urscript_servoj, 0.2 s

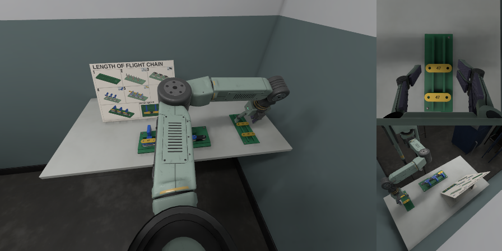R joints -7 104 94 93 98 85 -90, 732 -345 51, 37 2 -93, 4 -100 0, 80. Torso joints 618. Base. Camera 237 -7 530, 70 -6 -71, -8 -100 0
servoj([-0.1171, 1.8139, 1.6435, 1.6241, 1.7123, 1.4795, -1.5623])
rq_move(84)
set_torso([0.618])
set_base([0.000, 0.000, 0.0000])

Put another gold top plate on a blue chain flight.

servoj([-0.1200, 1.8035, 1.6540, 1.6322, 1.7240, 1.4689, -1.5702])
set_base([0.000, 0.000, -0.0001])
